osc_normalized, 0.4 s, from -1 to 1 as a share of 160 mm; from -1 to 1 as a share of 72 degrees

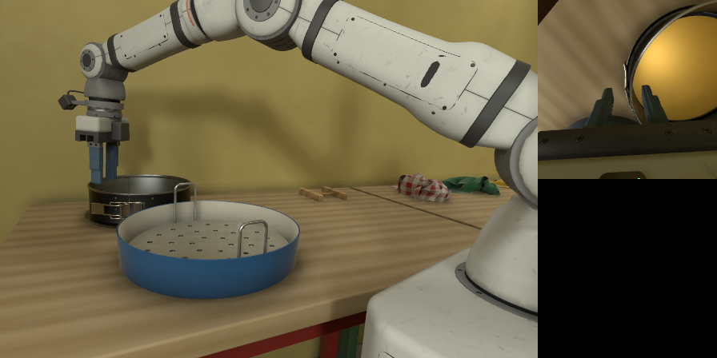R 720 316 113, 2 3 -100, 69 -72 -1, 37. Camera -12 479 249, 76 -63 -18, -63 -77 6

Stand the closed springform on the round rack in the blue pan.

[-0.038, -0.039, -0.043, -0.018, 0.015, -0.065, 0.33]
